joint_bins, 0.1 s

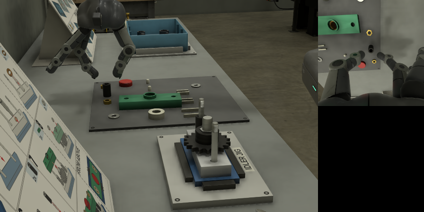R joints 5 30 2 93 -19 67 -26, 637 -37 936, 0 0 -100, 100 9 0, 34, tips 0 -30 176, 30 125 157, 0 28 178, -30 124 157. Torso joints 695. Camera 372 994 1231, 12 -93 -35, -99 -12 -2

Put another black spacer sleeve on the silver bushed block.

128 131 128 128 129 124 130 58 128 128 128 128 128 128 128 128 128 128 128 128 128
